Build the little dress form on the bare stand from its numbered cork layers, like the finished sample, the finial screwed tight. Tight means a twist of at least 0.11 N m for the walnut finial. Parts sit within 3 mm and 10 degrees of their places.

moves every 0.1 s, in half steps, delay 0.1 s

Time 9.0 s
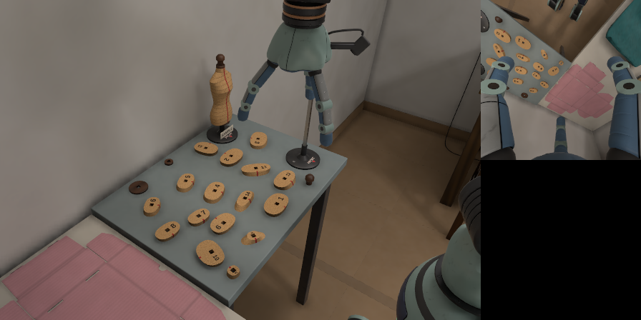C538 R521582385501600500450500413142t500418647i571541647m429541647e605524366

hold
B505499500
B517497500
B533494500
B545492501
B550491501
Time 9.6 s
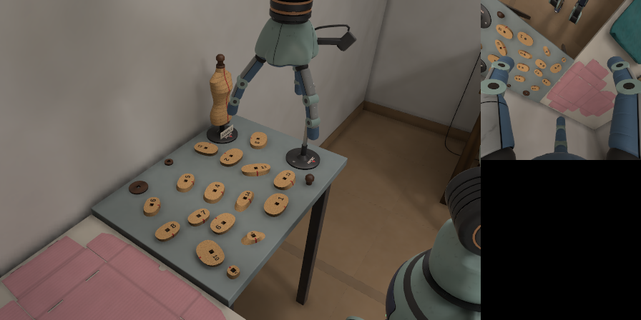C538 R514582391500600500450500413142t500418647i571541647m429541647e600524371

B547491501
B537493500
B521496500
hold
hold
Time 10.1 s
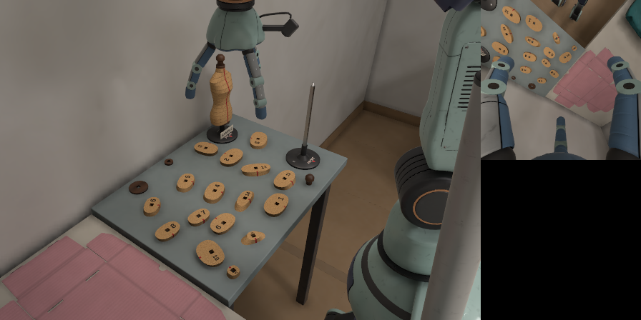C538 R497582405501600499451500413142t500418647i571541647m429541647e583524385

hold
hold
hold
hold
hold
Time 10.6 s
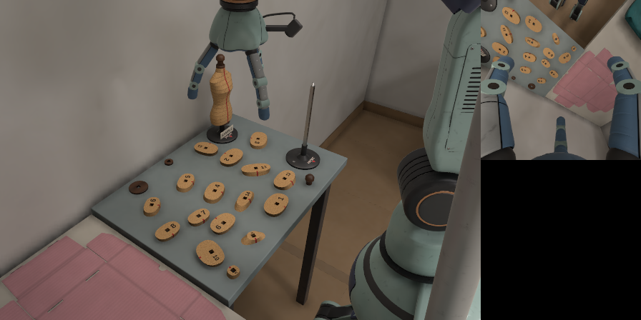C538 R498582404501600500451500413142t500418647i571541647m429541647e583524385

R493512505500506500500t500504500i496498500m504498500
R480528515500512502500t500512500i490494500m510494500
R461550529500524502500i490494500m510494500
R448570539500534500500t500510499i491495499m509495499
R439586545500540500500t500507500i491495500m509495500
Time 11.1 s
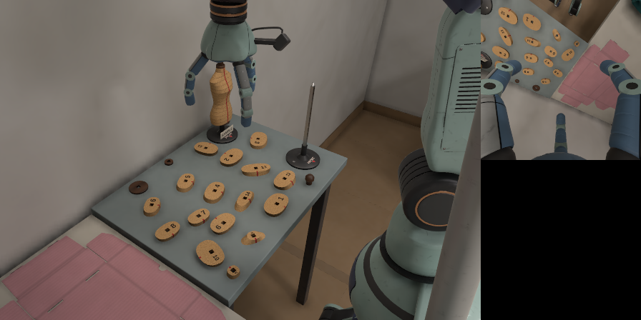C538 R492590408500600500439500421124t500429647i561535647m439535647e579524386

R434592551500542502500t500505500i490495500m510495500
R434592551500542502500t500505500i490494500m510494500
R432594550502544502500t500506500i490494500m510494500
R432594550502544502500t500507500i490494500m510494500
R432592550502544502500t500508500i490494500m510494500
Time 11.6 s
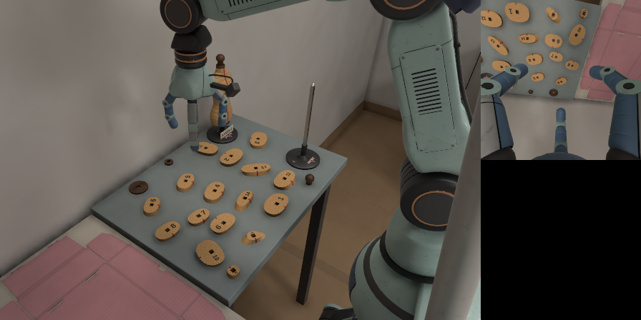C538 R474616421500600499413500451097t500439647i547527647m453527647e556530393

R432592550502544502500t500509500i490494500m510494500
R432594550501544504500t500509500i496498500m504498500
R432594550499544504500t500509500i496498500m504498500
R431594552500544502500t500510500
R432594550502544502500t500503500i493496499m507496499
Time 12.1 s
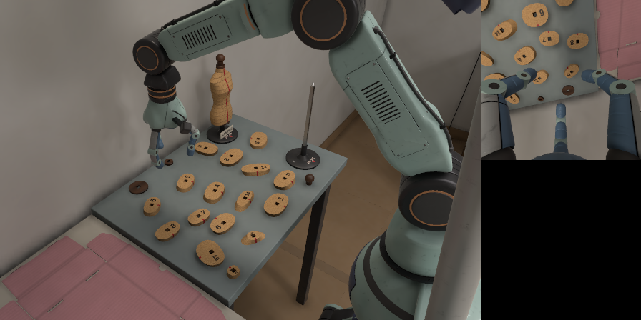C538 R456641435499600499400499491073t500452647i537522647m463522647e534545403

R432594550501544504500t500513497i480488494m520488494
R432592550501544504500t500505499i495497499m505497499
R434592551502544502500t500502500i505503501m495503501
R434590549502542502500
R441580544501536504500
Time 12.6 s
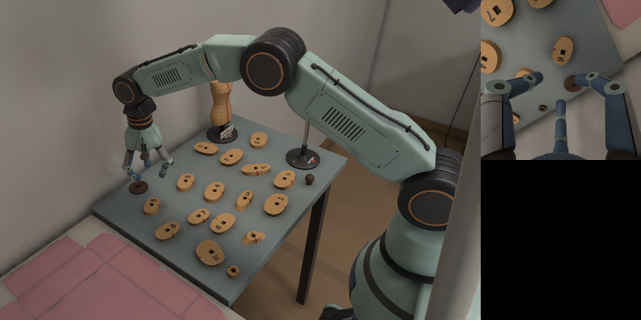C538 R438667449499600500405499532057t500461646i530518646m470518646e514571414

R457558530501526504500
R473536520502518502500
R486516510
hold
hold
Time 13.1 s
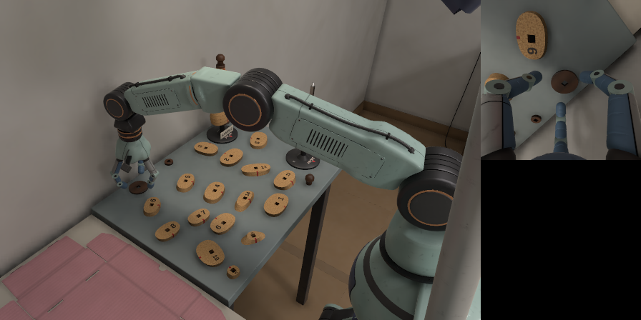C538 R429678455498600501413498548064t500460646i535520647m465520647e507593418

hold
R495506505
R492514511500502500500
R492524515
R492528513
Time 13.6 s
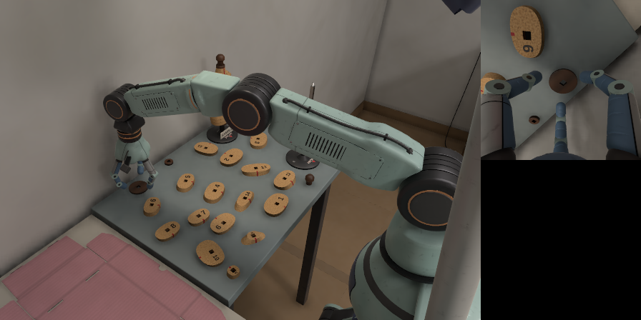C538 R428680457498600501413498549065t500460646i535520647m465520647e506596419

R493526507502500502500
R495520503
R498512502
R500504502500500500500
hold
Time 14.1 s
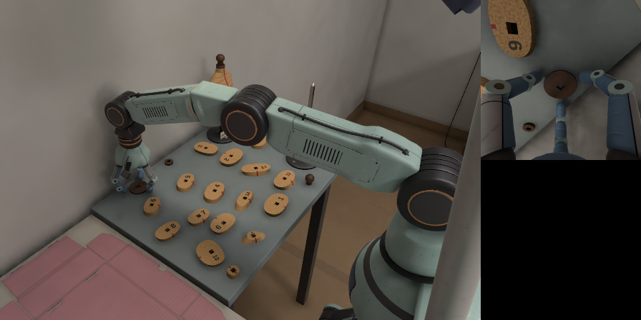C538 R427686458497600502413497549065t500460646i535520647m465520647e505603420

hold
Rt500504500i496497500m504498500
hold
Rt500504500i496498500m504497500
Rt500504500i496498500m504497500
Rt500504500i496498500m504497500
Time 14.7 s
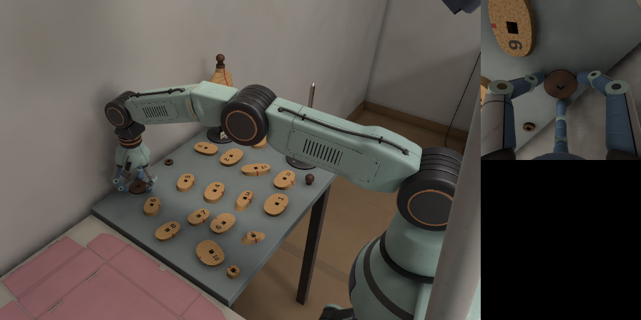C538 R427686458497600502413497549056t500464646i531518647m469518647e505603420

Rt500504500i496498500m504498500
Rt500504500i496498500m504498500
Rt500504500i496498500m504498500
Rt500499500i496498500m504498500
Ri496497500m504498500
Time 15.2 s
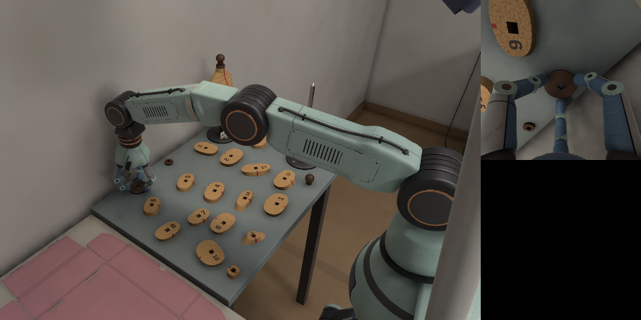C538 R427685458497600502413497549045t500469646i526515647m474515647e505603420

Ri496497500m505498500
Ri495497500m505497500
Rt500503499i496498498m504498498
Rt500508498i489494495m511494495
Rt500513496i483491492m517491492
Rt500511496i482491492m518491492
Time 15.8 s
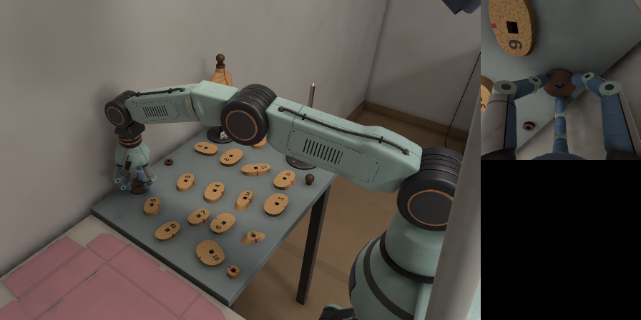C538 R427685458497600502413497549040t500471645i525512646m475512647e505603420

hold
hold
R502492500500498500500
R508478501500494500500
R528454504500486500500
R549436509500476498500
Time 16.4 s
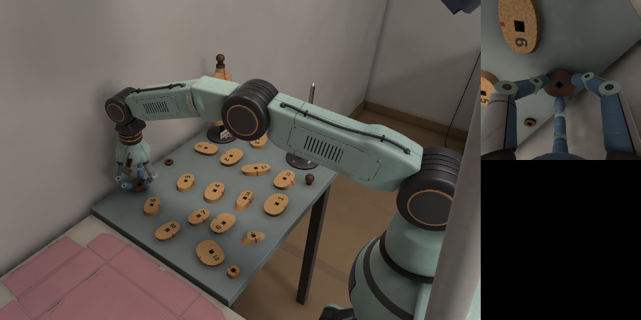C538 R429682458497600502411497546040t500471645i525512646m475512647e506600420

R570424517500466498500
R589420524500458498500
R601422527498456498500
R605430530498456498500
R608434533500456498500
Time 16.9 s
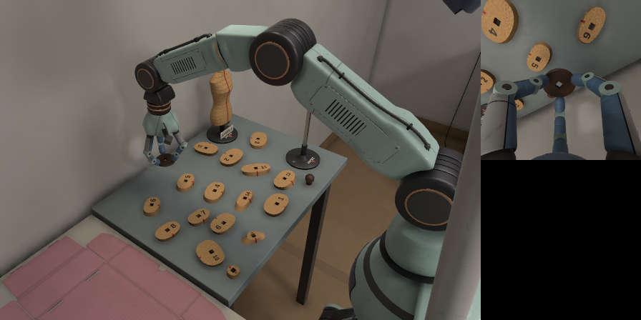C538 R451662464497600501401497513040t500471645i524512646m475512647e519570421

R610436533500456498500
R612438533500456498500
R612440535500458498500
R612440535501458496500
R610440533499458496500
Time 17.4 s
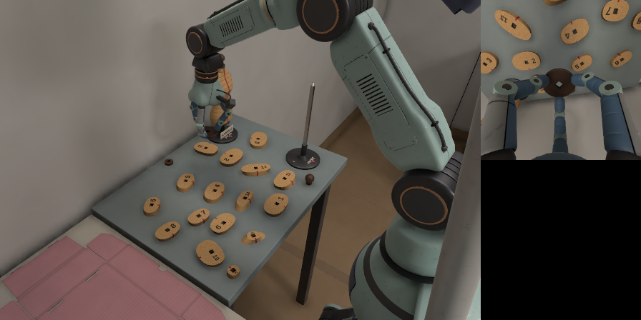C538 R481645473496600500404496472040t500471645i524512646m475512647e540548419

R610440533498456498500
R610440535500456498500
R610440535500458498500
R610440533500458498500
R610440533501458496500
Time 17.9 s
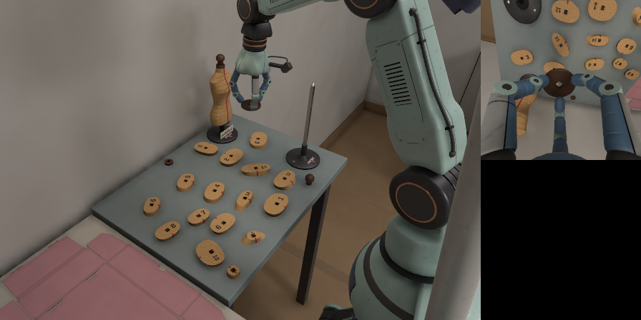C538 R511628482496600499423496436040t500471645i524512646m475512647e556537415

R612442535501456496500
R606448532500460498500
R599454529500464498500
R574466521500474498500
R544480515500484498500
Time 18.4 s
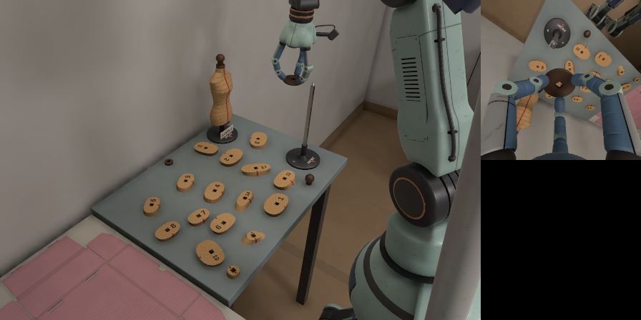C538 R539614491497600498451497413040t500471645i524512646m475512647e567532411

R521490507500492498500
hold
hold
R500500502500500498500
hold
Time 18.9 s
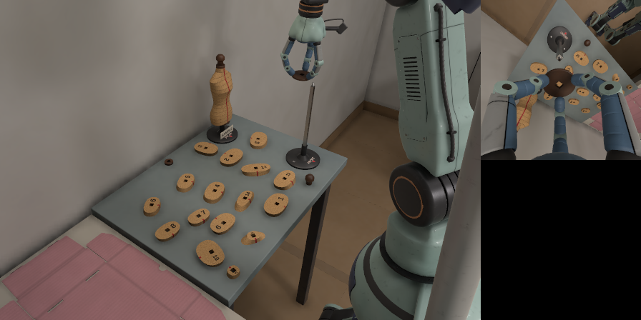C538 R543612492498600498456498410040t500471645i524512646m475512647e569531411

hold
R516504500
R533508499498500500500
R540514500
R536520501500502500500
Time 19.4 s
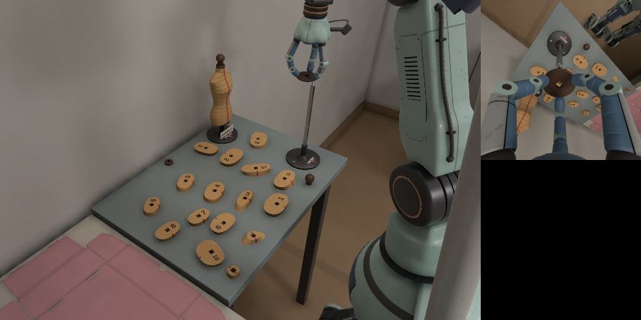C538 R548614492499600497456497410040t500471645i524512646m475512647e570531411

R520524501500502500500
R508526499
R502526500
R500528500
R498528500
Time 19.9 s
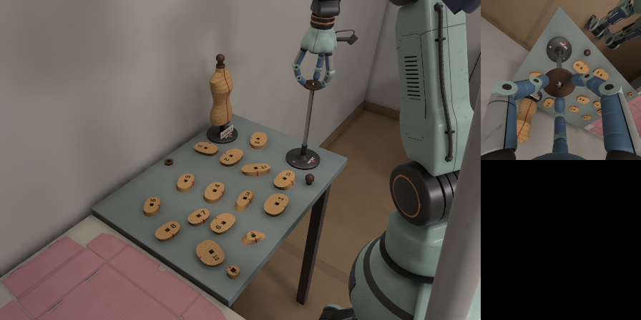C538 R552620492499600497455497411040t500471645i524512646m475512647e570531412

R500528500
R500518500
hold
R500500500
hold
Rt500491500
Rt500489501i489495496m511495496
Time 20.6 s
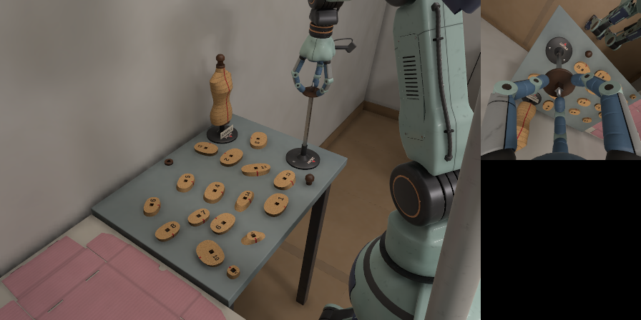C538 R552625492499600497455497411040t500471645i524512646m475512647e570532414

Rt500488502
Rt500489501i489498496m511497496
Rt500494500i489497496
Rt500498499
hold
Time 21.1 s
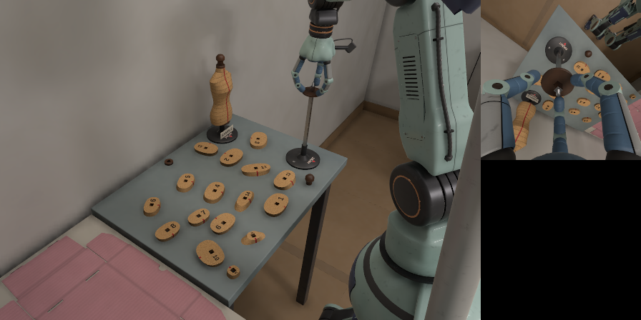C538 R551625492499600497455497411049t500456646i524512646m476511646e570532414

hold
hold
hold
R501502504493500505500
R503504507482500509500
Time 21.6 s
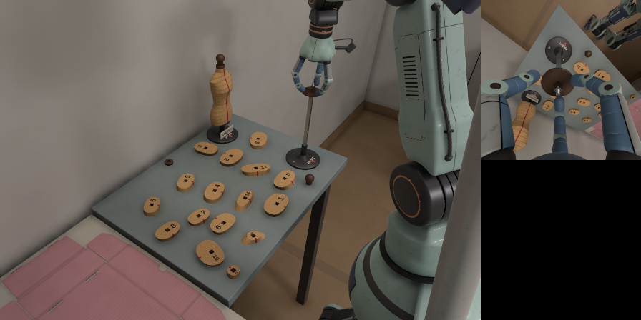C538 R551625492499600497455497411048t500456646i523512646m476511646e570532414

R505510509469500516500
R506518511459500520500
R506526513454500523500
R506534511456498524500
R505542509465500519500
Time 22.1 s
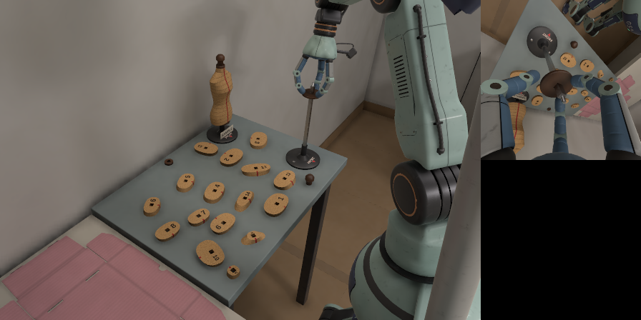C538 R552628493484593468458464417048t500456646i523513646m477512646e571541431

R503550507474500514500
R501562504487500508500
R501574504
R502580502
R502582502500500500500
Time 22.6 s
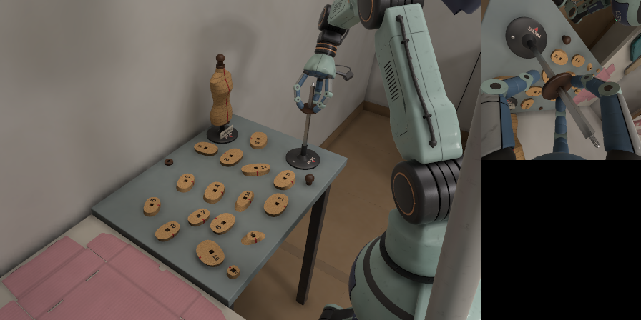C538 R552643493475583450463444426047t500456646i522513646m478513646e573553446

R501584504
R501582504
R501580504
R501574504
R501556504
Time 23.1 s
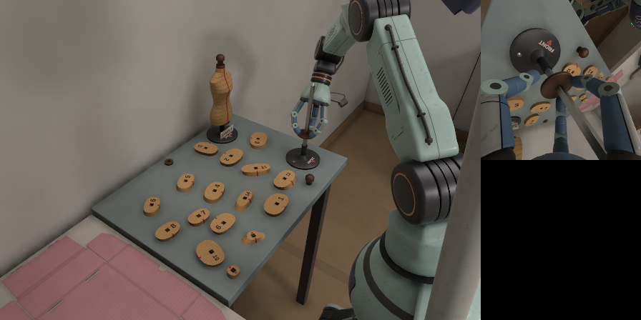C538 R552665493475582449463443426047t500456646i522514646m478513646e571563454

R502534502
R502516502
hold
hold
Ri505503500m495503500
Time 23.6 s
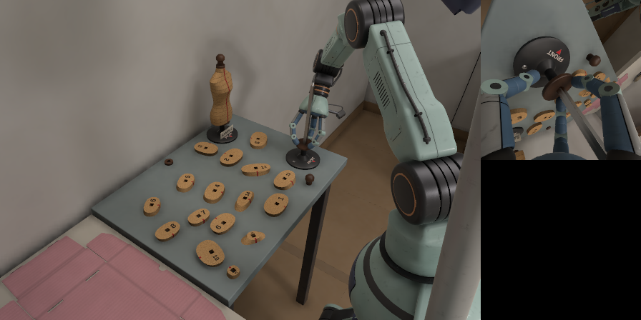C538 R552673493474582449463443426047t500456646i521514646m478513646e571567457

hold
Ri504502499m496502499
Ri505502500m495502500
Ri506502500m494502500
Ri507503501m493503501
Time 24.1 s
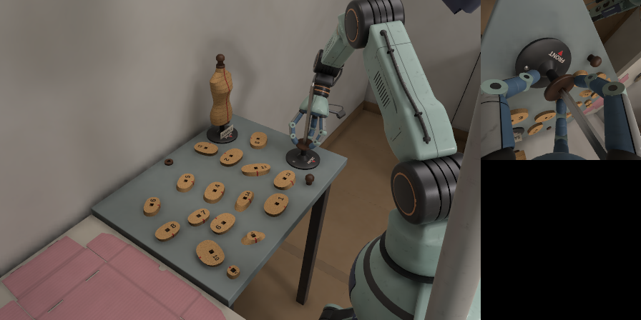C538 R552674493474583450463444426054t500456646i526517646m474516646e571567457

Rt500498501i507503501m493504501
Rt500497501i507503501m493504501
Rt500496501
Ri504501500
Rt500498500
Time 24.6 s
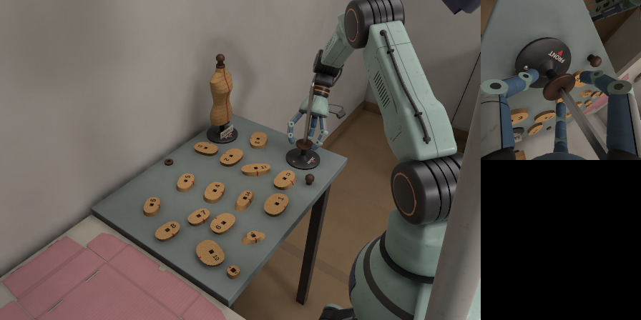C538 R552674493475583450463444426070t500454647i535521647m464521647e571567457

hold
R500498502
R504488511500504498500
R515478522502512498500
R545466535502524498500
R576460536502532498500
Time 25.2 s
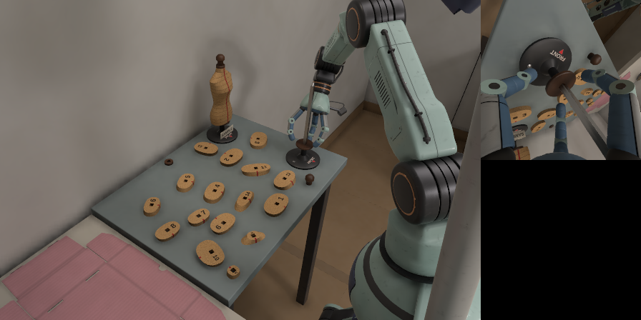C538 R553671496473583451459445427073t500452647i537521647m463521647e572566456

R592468496502530498500
R589482447502522498500
R552490409502512498500
R511492386503504496500
R462492387505496495500
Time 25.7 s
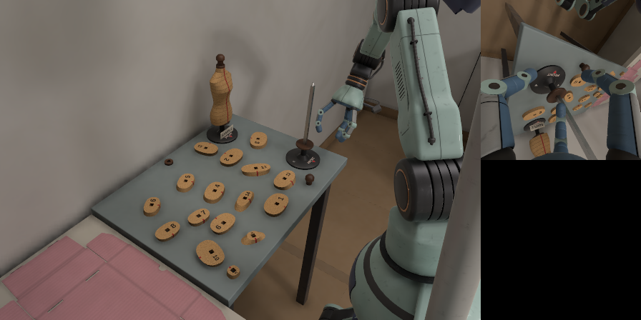C538 R573664489464585461443447437073t500452647i537521647m463521647e584554449

R427492396505492493500
R405498409505490493500
R397504418505490495500
R398512424502490498500
R398522426500488500500
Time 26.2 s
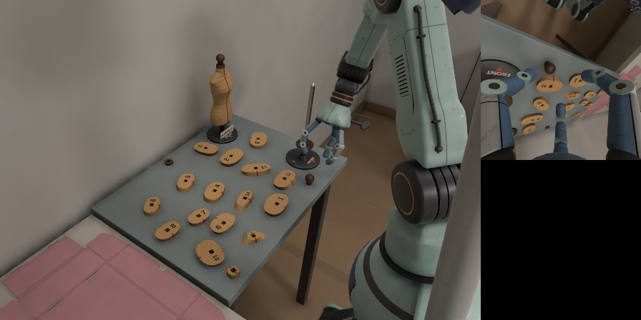C538 R555663463471588464444453432073t500452647i537521647m463521647e572540430

R403536433498488502500
R413544444495488503500
R437540464495488505500
R462528482495492505500
R481514493
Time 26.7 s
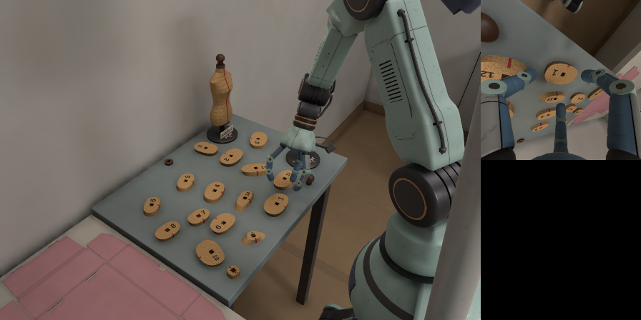C538 R532672446474588459452452427073t500452647i537521647m463521647e560543428

hold
hold
hold
Rt500521500i506504500m493504500
Rt500513504
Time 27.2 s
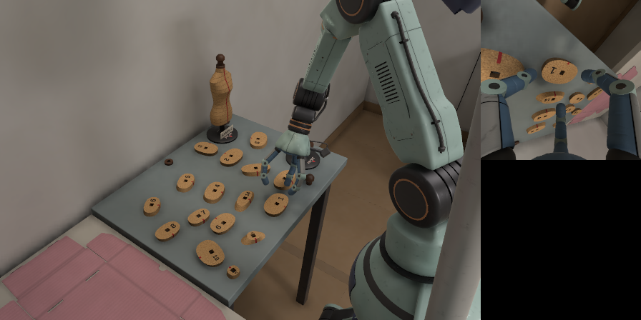C538 R529674445474587458454450427073t500452647i537521647m463521647e558544429

Rt500524497
Rt500531487
Rt500533484
Rt500527483
Rt500521484
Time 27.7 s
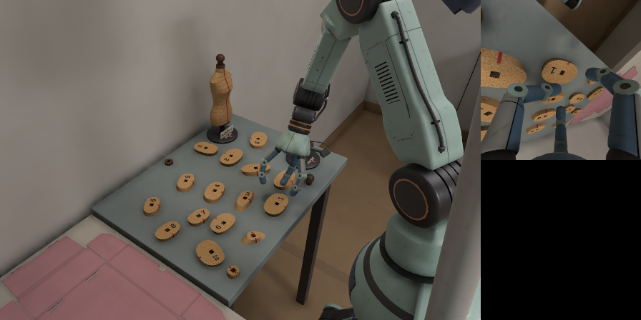C538 R529674445474587458454450427053t500496636i543525647m456525647e558544429

Rt500518485
Rt500516487
Rt500514487
Rt500511484
Rt500507487
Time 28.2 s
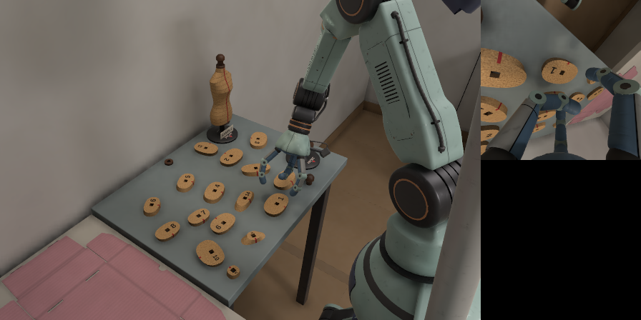C538 R529674445474587458454450427066t500523614i543525647m456525647e558544429

R500504500t500502496
R500516498t500499499
R500530498t500499500
R500546498
R500552498t500500498
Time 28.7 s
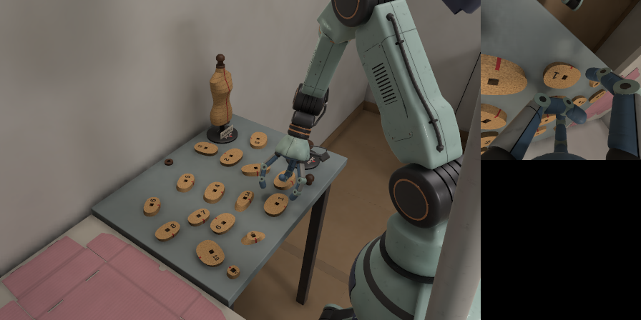C538 R529679445474587458454450427068t500527605i543525647m456525647e557546432

R500546498t500500498
R500530500t500500498
R502516500t500500497
Rt500500497
Rt500500497
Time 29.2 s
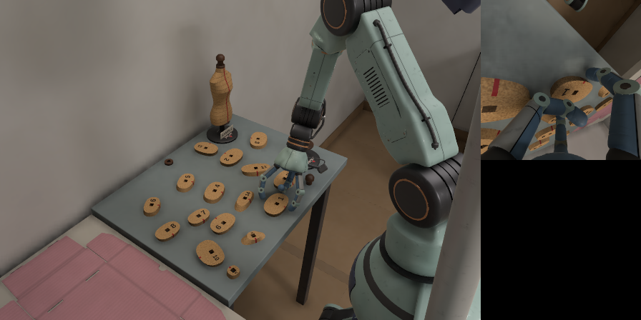C538 R530688445474587457454450427069t500527601i543525647m456525647e554553438

hold
Rt500501500i492495500m509495500
Ri493496500m507496500
Rt500501501i493496500m507496500
Rt500500502i494496500m507496500
Rt500500502i494496500m506496500
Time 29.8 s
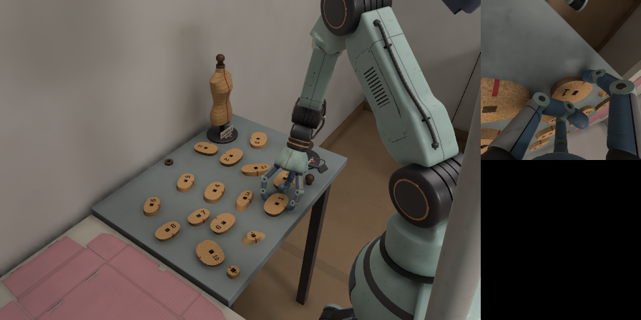C538 R530688445474587458454450427059t500528600i537521647m463521647e554553438

Rt500500502i494497500m506497500
Rm507497500
Ri494498501
Ri493499500
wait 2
R498490500
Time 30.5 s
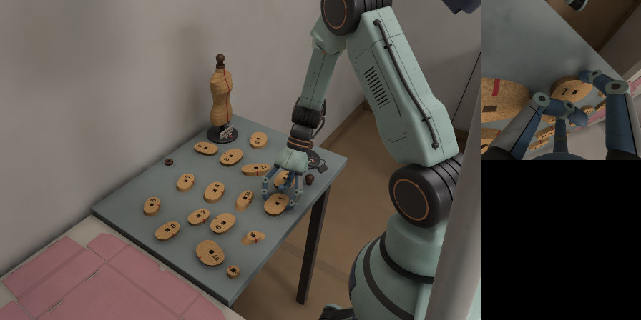C538 R530688445474587458454450427055t500528602i534519648m466519648e554553438

R500474502
R501446508504500499500
R502420516507502497500
R505398533505502497500
R509386550503502496500
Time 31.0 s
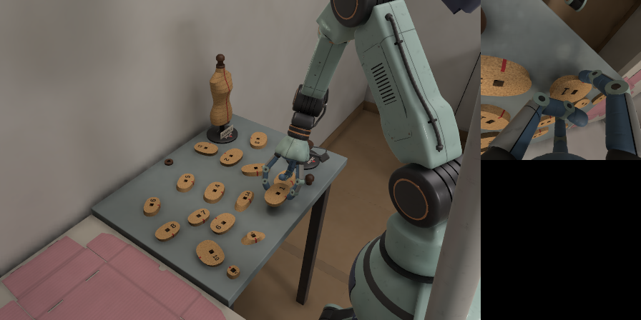C538 R530677447474588460453453426054t500528602i534519648m466518648e558545430

R511386558503502496500
R513390563
R514388567500502498500
R516392569
R519396574498502502500
